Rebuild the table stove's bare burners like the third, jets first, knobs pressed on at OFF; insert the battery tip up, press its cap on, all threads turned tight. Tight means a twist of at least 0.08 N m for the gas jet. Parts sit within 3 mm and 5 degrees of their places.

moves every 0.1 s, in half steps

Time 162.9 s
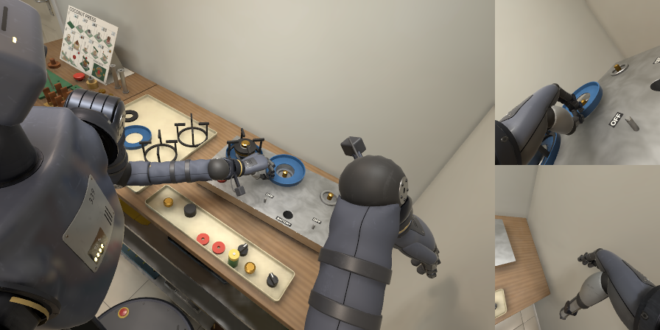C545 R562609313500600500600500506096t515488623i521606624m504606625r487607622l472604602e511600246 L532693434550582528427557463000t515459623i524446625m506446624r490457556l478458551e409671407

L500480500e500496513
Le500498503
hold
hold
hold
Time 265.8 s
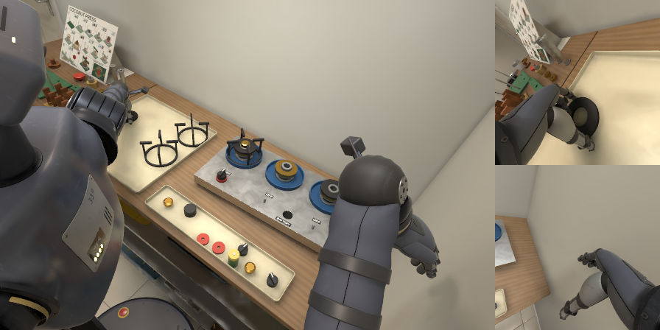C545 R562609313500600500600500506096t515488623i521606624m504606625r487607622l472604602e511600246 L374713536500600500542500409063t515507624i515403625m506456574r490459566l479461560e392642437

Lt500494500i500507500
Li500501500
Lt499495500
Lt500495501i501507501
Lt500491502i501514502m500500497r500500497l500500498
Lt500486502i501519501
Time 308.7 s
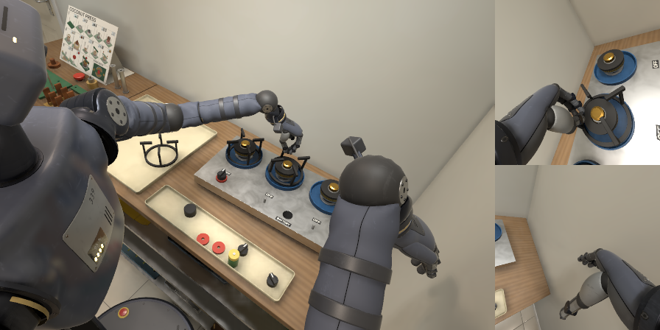C545 R563609313500600500600500506096t515488623i521606624m504606625r487607622l472604602e511600246 L547675449500600499401500484001t515461624i524444625m505445625r490457556l478458551e445642441

L493528515491500495500
L493520515491500495500
L494512511492500497500
L496506505
L498500499498500499500
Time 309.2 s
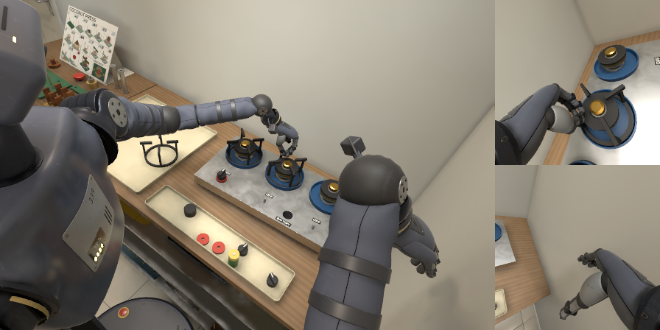C545 R562609313500600500600500506096t515488623i521606624m504606625r487607622l472604602e511600246 L546681452503600493401502484001t515461624i524444625m505445625r490457556l478458551e443644441

hold
L498496499
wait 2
L500498497
hold
L502498497
hold
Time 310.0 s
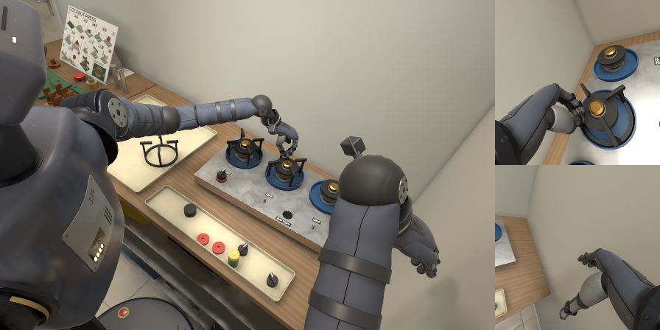C545 R562609313500600500600500506096t515488623i521606624m504606625r487607622l472604602e511600246 L547681452504600493401503484001t515461624i524444625m505445625r490457556l478458551e443644441

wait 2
L498500499t501476489i498513494m500512494
Lt501500500i500501500m500501500
Lt500501500i500498500m500499500
Lt500502500i499497500m499497500
L498500499t500502500i499496500m500496500
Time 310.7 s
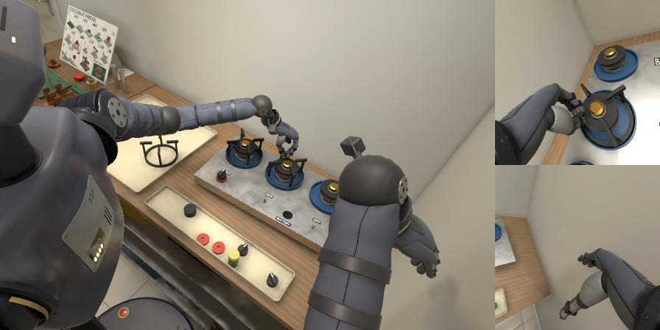C545 R562609313500600500600500506096t515488623i521606624m504606625r487607622l472604602e511600246 L547681452504600493401503484006t515464625i524442625m505443626r490457556l478458551e443644440

Lt500507500i500493500m500492500r500501502l500501501
Li500495500m501494500r500500504l501502505
Lr500501504l500501504
Lr500503504l501502504
Lr500503504l500501504
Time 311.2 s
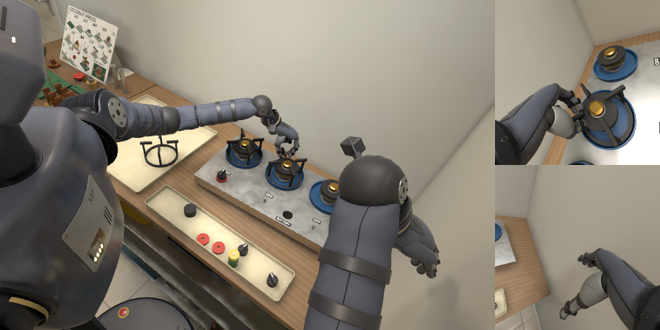C545 R562609313500600500600500506096t515488623i521606624m504606625r487607622l472604602e511600246 L547681452504600493401502484020t515470625i523436625m506436626r490458560l478460555e443644440

Lr500501505l501500504
hold
Lr500500502
Lr500500501l500500501
hold
L500484500t500501500i500499500m500499500
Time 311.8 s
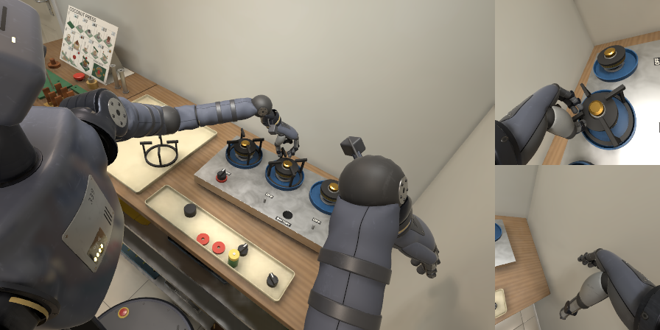C545 R562609313500600500600500506096t515488623i521606624m504606625r487607622l472604602e511600246 L546681452504600493401502484020t515471625i523436625m506436626r490460566l479461560e443644440

L500458500
L481442515
L447442540
L418456558e428472531
L400476564e413478524
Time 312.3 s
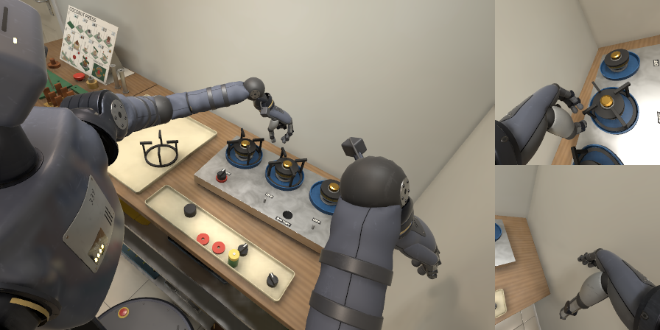C545 R563609312500600500600500506096t515488623i521606624m504606625r487607622l472604602e511600246 L536668459504600493401503484022t515472625i524435625m506435626r490460566l479461560e434638446

L390492561e406488511
L387500555e407502496
L385506548e413518481
L381510542
L378512537
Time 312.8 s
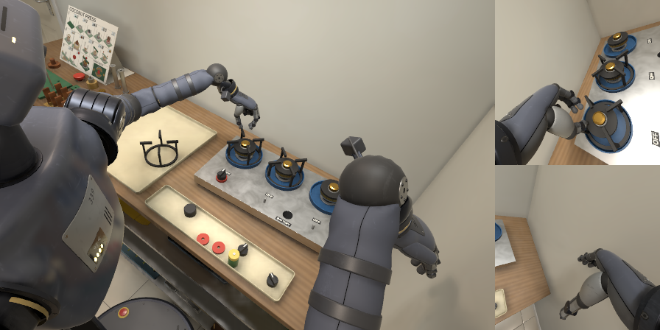C545 R562609312500600500600500506096t515488623i521606624m504606625r487607622l472604602e511600246 L506668474504600493401503484022t515472625i523435625m506435626r490460566l479461560e409640444

L374514532
L374514526500498503500
L374516519500496503500
L375516512499488502500
L374518506499472502500
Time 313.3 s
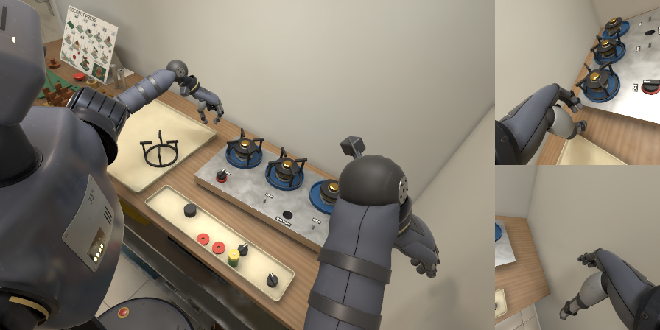C545 R562609313500600500600500506096t515488623i521606624m504606625r487607622l472604602e511600246 L471671481504600493402503479022t515472625i523435625m506435626r490460566l479461560e389647431

L374520499500456503500
L382520492502446504500
L395518489502440504500
L407516486502438504500
L419518483502438504500
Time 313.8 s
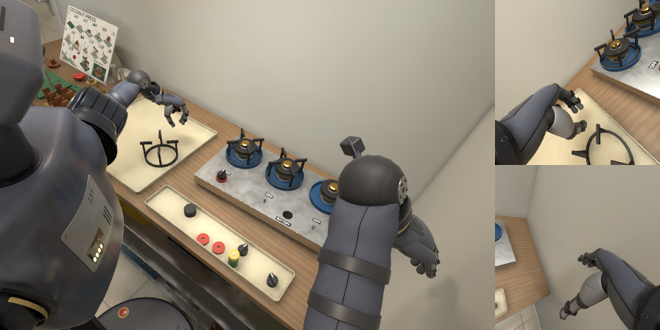C545 R562609312500600500600500506096t515488623i521606624m504606625r487607622l472604602e511600246 L441676479505600497425502434022t515472625i523435625m506435626r490460566l479461560e373653407

L429518483500438503500
L437516484500438503500
L441516482500438503500
L446518481499438504500
L453520482499438504500
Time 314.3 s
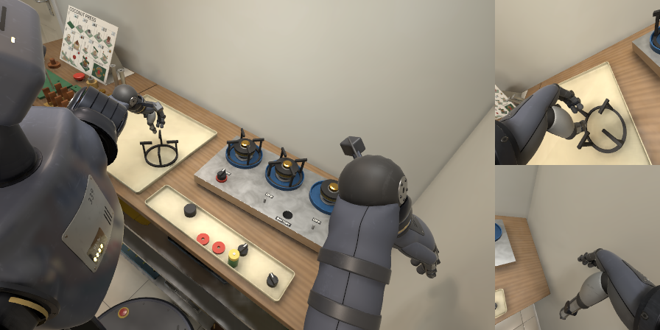C545 R562609312500600500600500506096t515488623i521606624m504606625r487607622l472604602e511600246 L423680475503600500475501403022t515472625i523435625m506435626r490460566l479461560e374661389

L459520484499440504500
L467520484499446504500
L476524489498460503500
L485530493499478502500
L492526497
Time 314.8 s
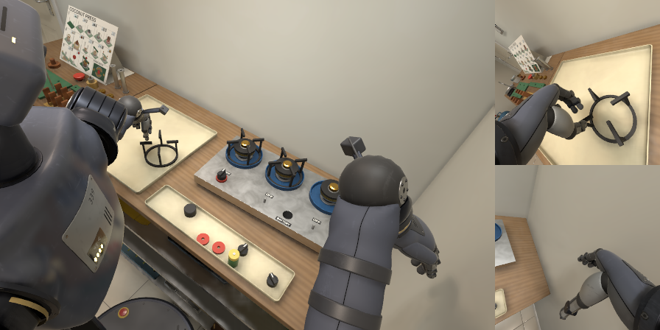C545 R562609313500600500600500506096t515488623i521606624m504606625r487607622l472604602e511600246 L414687471501600500517500402022t515472625i523435625m506435626r490460566l479461560e381667381

L497514498500498500500
hold
hold
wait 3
L502500501
hold
